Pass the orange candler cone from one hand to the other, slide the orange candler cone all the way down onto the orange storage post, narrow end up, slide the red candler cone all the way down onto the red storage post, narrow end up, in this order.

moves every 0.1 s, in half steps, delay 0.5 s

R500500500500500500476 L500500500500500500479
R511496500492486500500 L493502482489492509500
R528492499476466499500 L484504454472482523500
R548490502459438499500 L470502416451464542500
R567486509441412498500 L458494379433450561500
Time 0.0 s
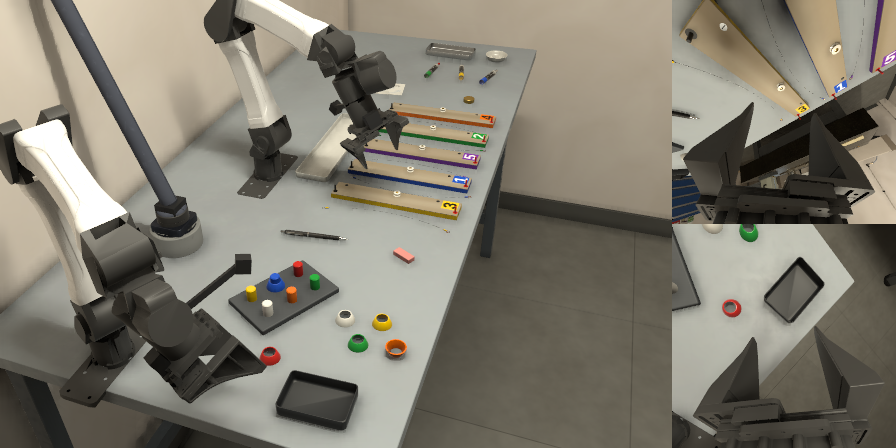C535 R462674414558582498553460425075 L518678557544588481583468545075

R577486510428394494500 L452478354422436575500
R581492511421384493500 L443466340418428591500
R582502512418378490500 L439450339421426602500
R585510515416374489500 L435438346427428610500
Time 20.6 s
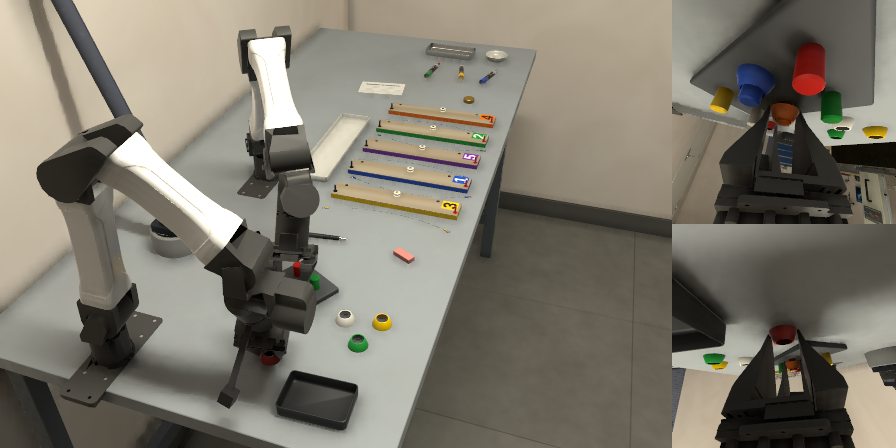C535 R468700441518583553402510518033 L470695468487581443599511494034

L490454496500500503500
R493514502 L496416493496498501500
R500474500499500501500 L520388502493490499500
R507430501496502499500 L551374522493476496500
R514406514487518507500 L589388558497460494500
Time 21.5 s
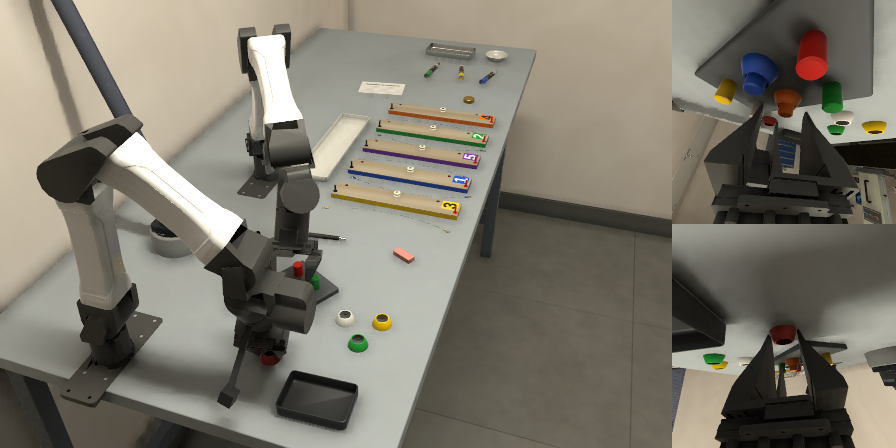C535 R467699441518583553402509518033 L471689467488581443599511495052

R532460625496622499500 L621472619497434494500
R538458631508624486500 L601472611496440493500
R537458629519620477500 L584474603494444492500
R528472618528608477500 L565478588493452493500
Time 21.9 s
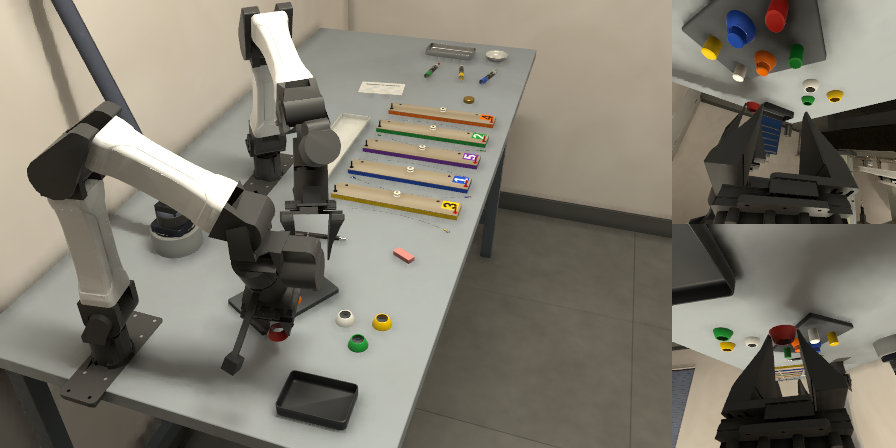C535 R473685448521587544404510527033 L489674476504578438598508517052

R518490606531596480500 L555482575493458493500
R510504590531582482500 L544484561494464494500
R506516575528568485500 L536486549494470494500
R508520558524554487500 L526488533
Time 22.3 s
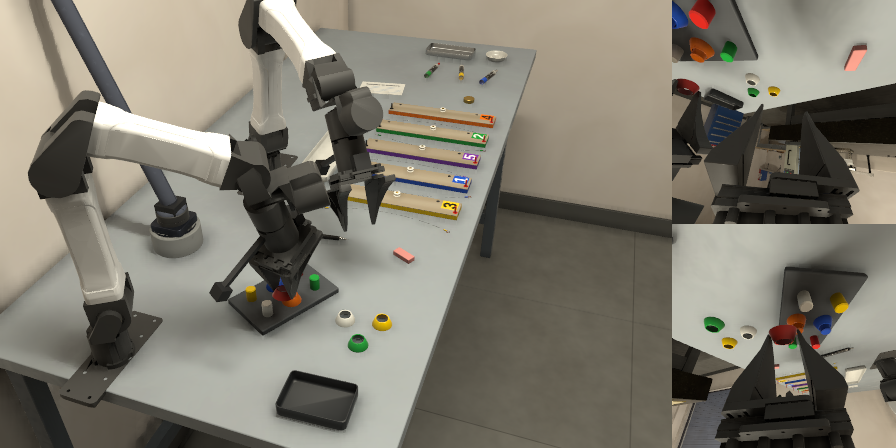C535 R474682469532591528422508563033 L507672494524579443588506546052

R512524545520540488500
R515520528514528491500
hold
hold
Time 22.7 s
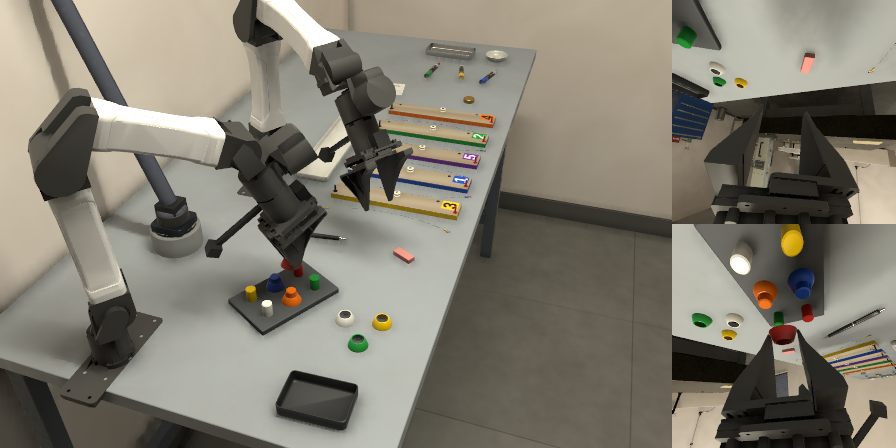C535 R475681485548585522452504587033 L514670505536577448578505562052

hold
hold
hold
hold
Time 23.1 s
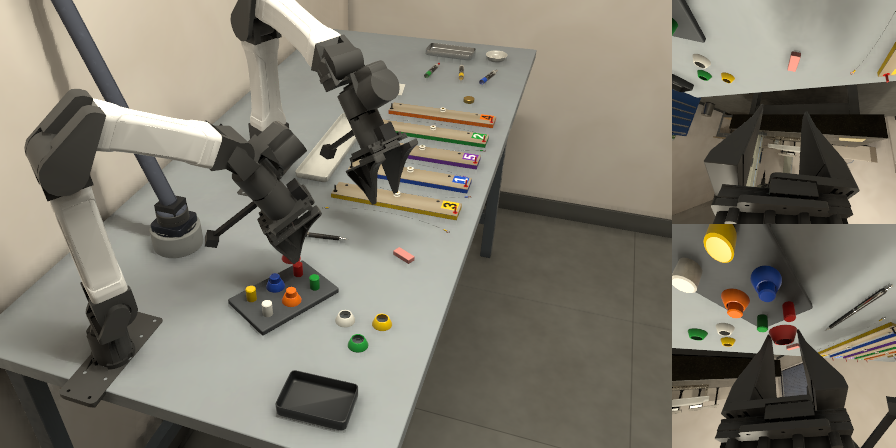C535 R475683492555581521467498594033 L516669508539577449575505566052

R510512515501504499500
R517514525501504496500
R515526522500504497500
R506534514499504499500
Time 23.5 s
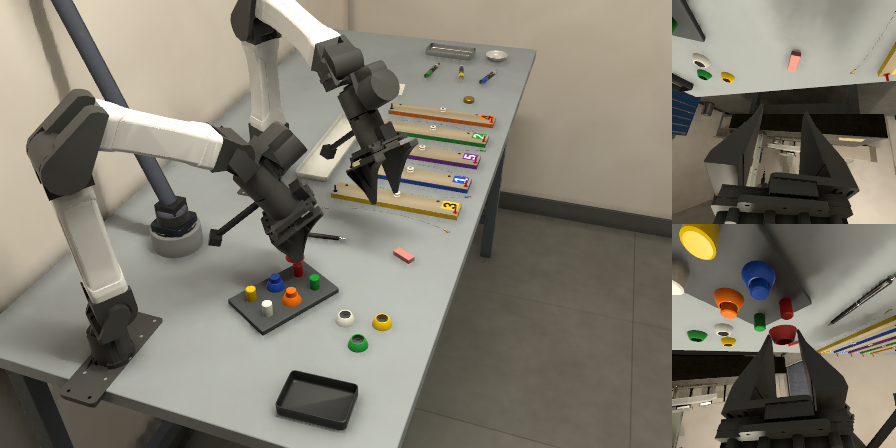C535 R476683492557580521470497595033 L516669508539577449575505566052

R504530504499504499500
R501526499
R500524497
R501518499499502501500
hold
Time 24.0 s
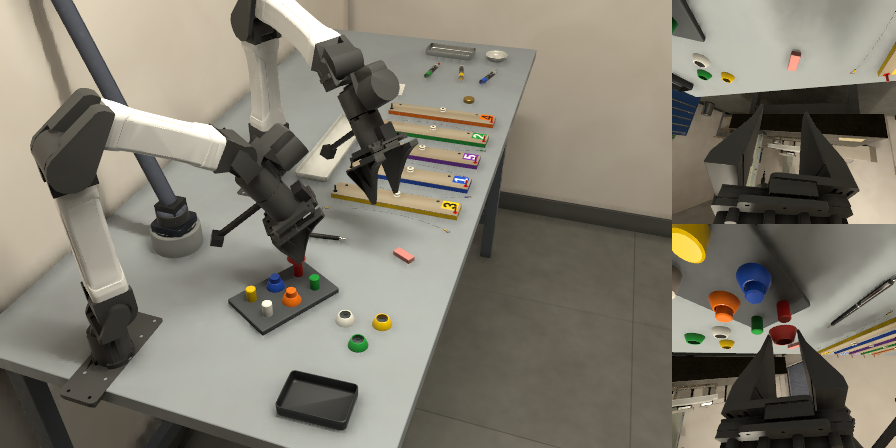C535 R477685494556580520470497595033 L516669508539577449575505566052

hold
hold
hold
hold
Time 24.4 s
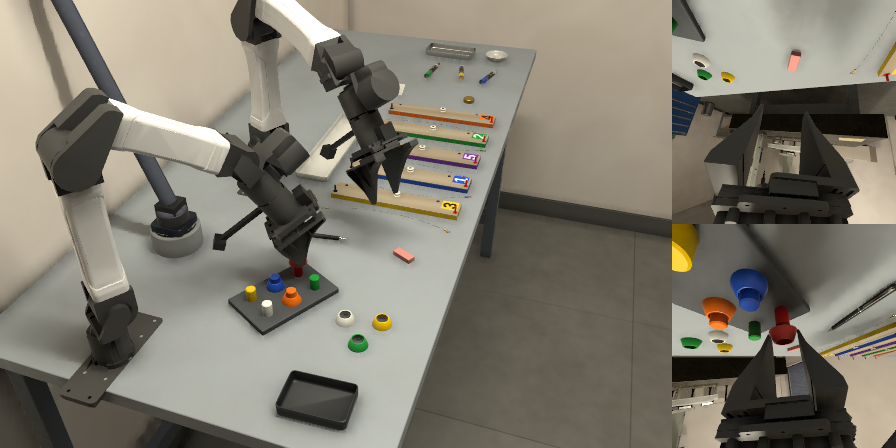C535 R477688494557580520471497596033 L516669508539577449575505566052

R499504501497498494500
R497500500497496489500
R496512499493496490500
R496526496493496493500
R501526499494496494500
R506526500
R506528500
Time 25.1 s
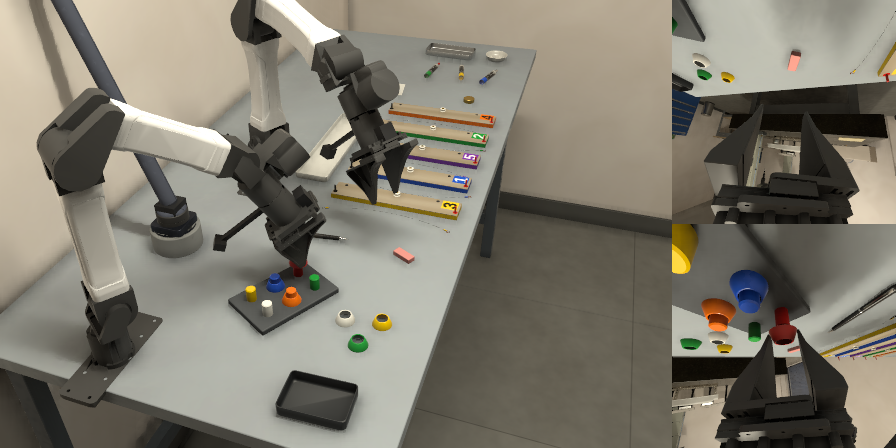C535 R477688495557579520471497596033 L516669508539577449575505566052

R503532500
R501532499
R500530497
R500528497
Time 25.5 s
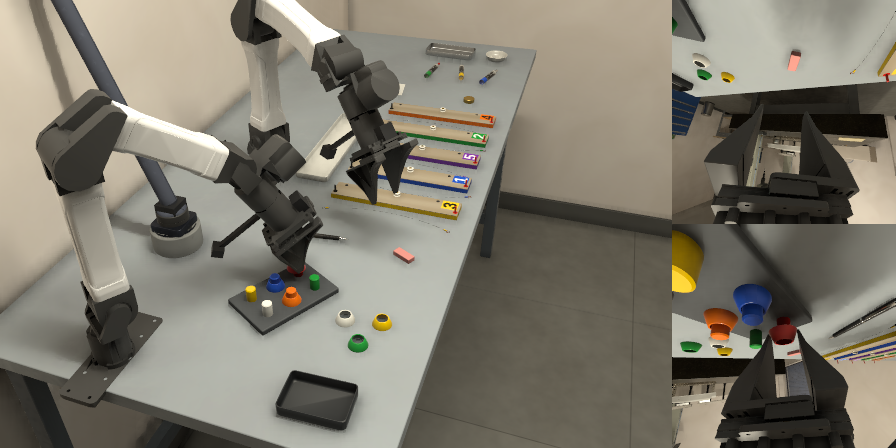C535 R476691494558579519469500595033 L516669508539577449575505566052

R501524496
hold
hold
hold
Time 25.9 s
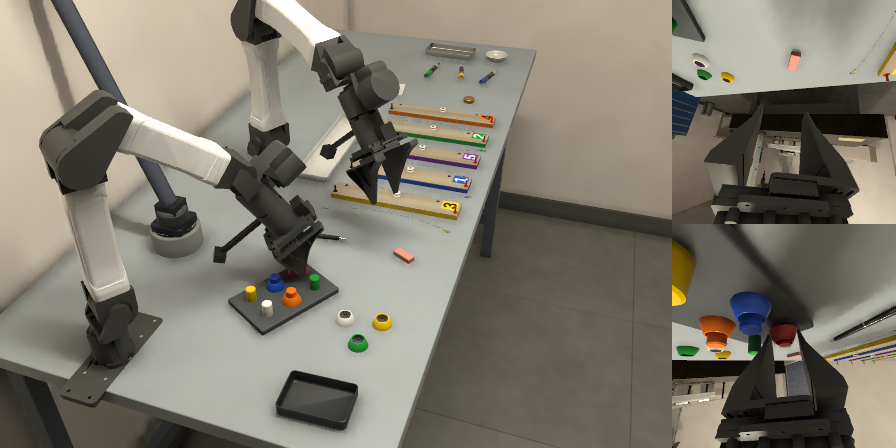C535 R477694494559579519469500595033 L516669508539577449575505566052

R497512494496500501519
R497504494
R497498497497500500500
R497488500
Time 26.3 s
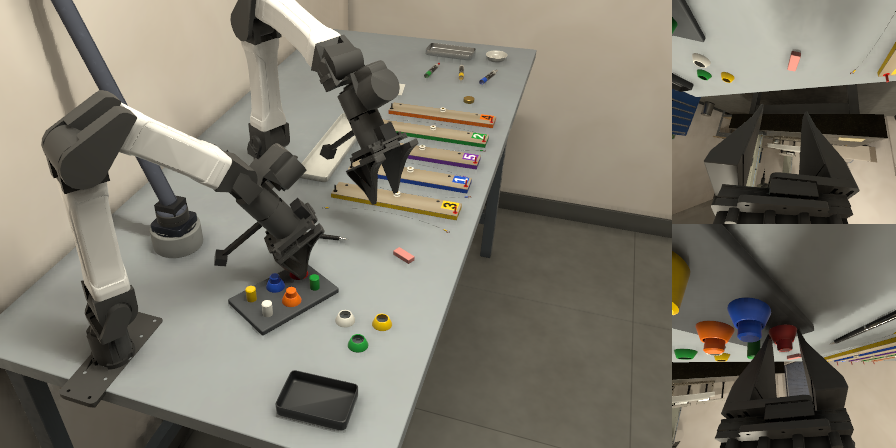C535 R477695495559578520469500595033 L516669508539577449575505566052

R500460500499500499500
R501426501501498496500
R494392500504496496500
R483368498507492493500
R460384481504490496500
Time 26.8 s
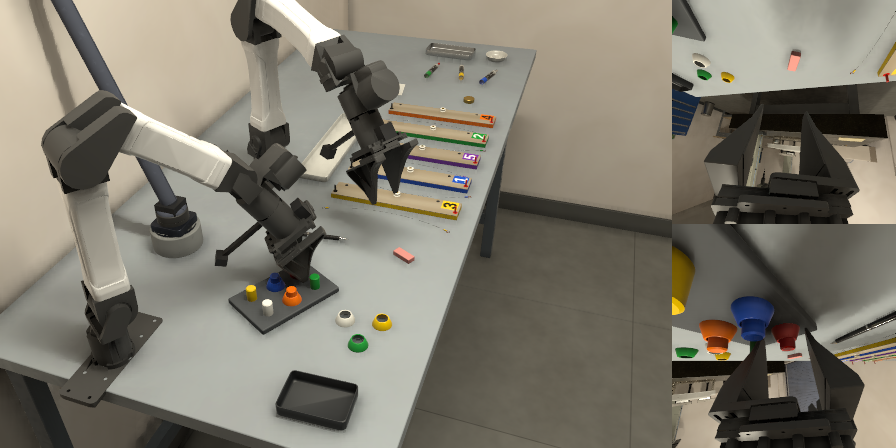C535 R477694494560578519469500595052 L516669508539577449575505566052

R434420462501486501500
R423454451496486504500
R423474451494486506500
R430490455494488506500
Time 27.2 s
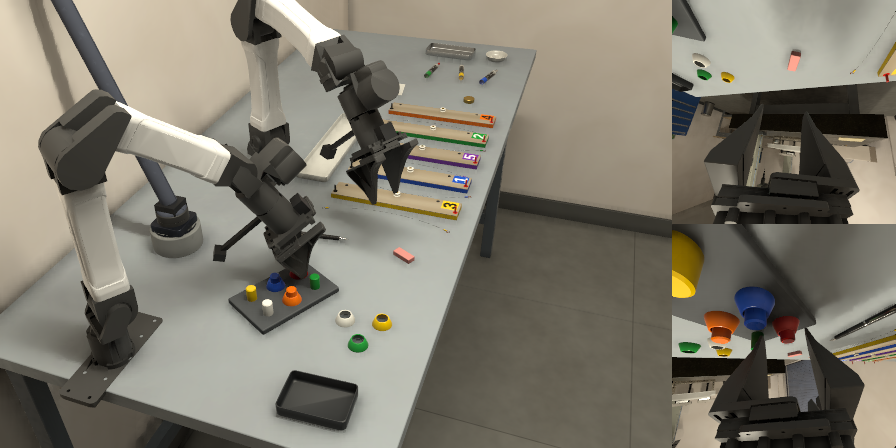C535 R477687495561577519469500595052 L516669508539577449575505566052

R443496462494488506500
R457502473
hold
hold
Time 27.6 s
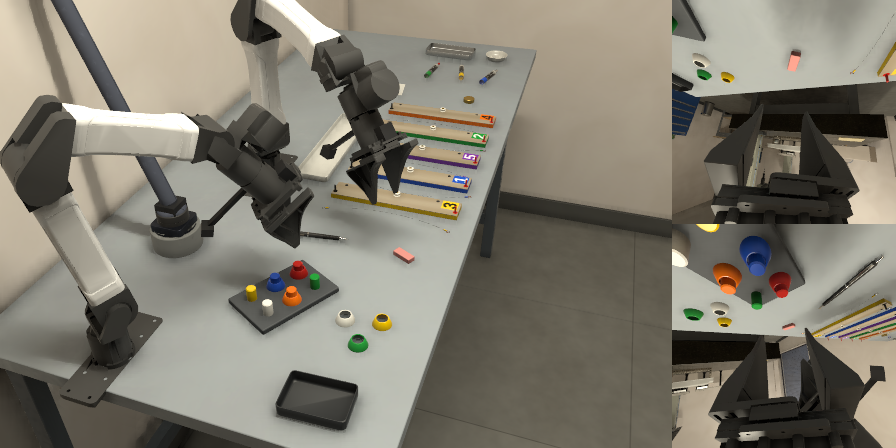C535 R472670492564572526465498594052 L516669508539577449575505566052

hold
hold
hold
hold
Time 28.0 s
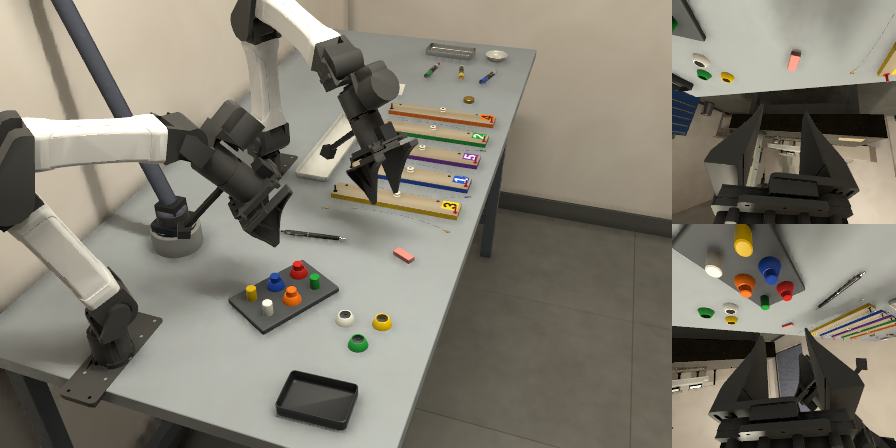C535 R465668488563572528461498592052 L516669508539577449575505566052

hold
hold
hold
hold
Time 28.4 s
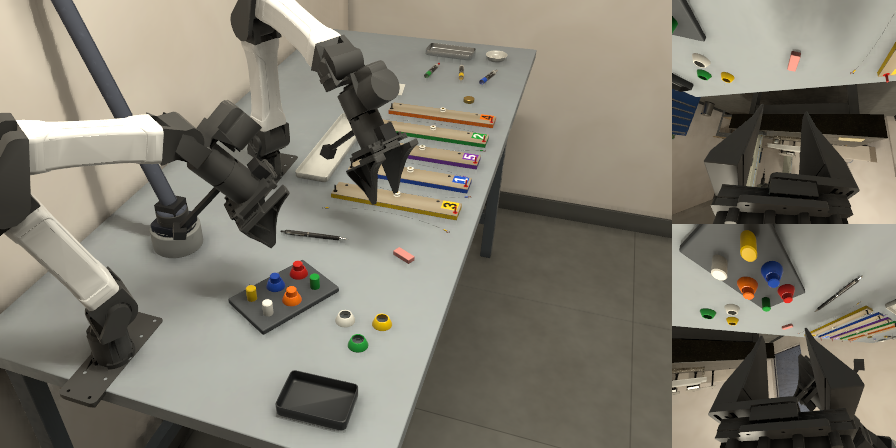C535 R464668487563573528461499592052 L516669508539577449575505566052

hold
hold
hold
hold
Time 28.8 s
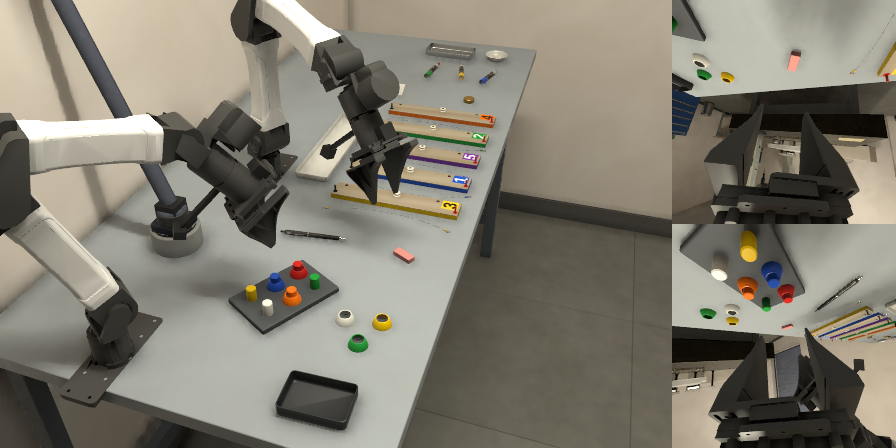C535 R464668487563573528461499592052 L516669508539577449575505566052

hold
hold
hold
hold
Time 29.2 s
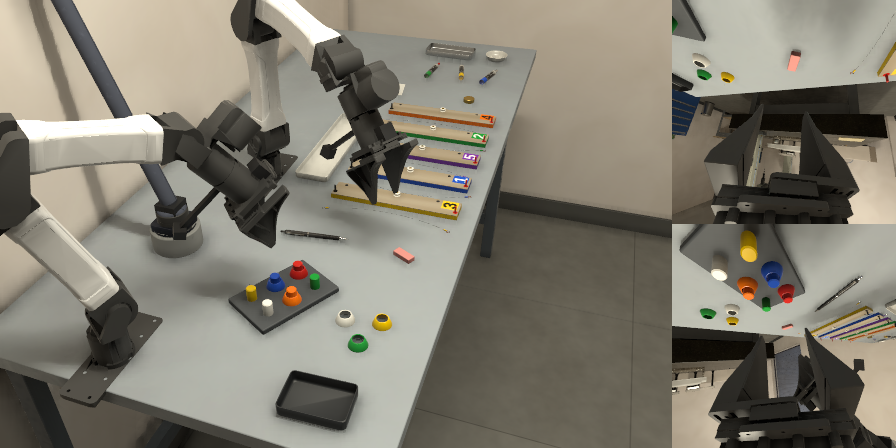C535 R464668487563573528461499592052 L516669508539577449575505566052

done
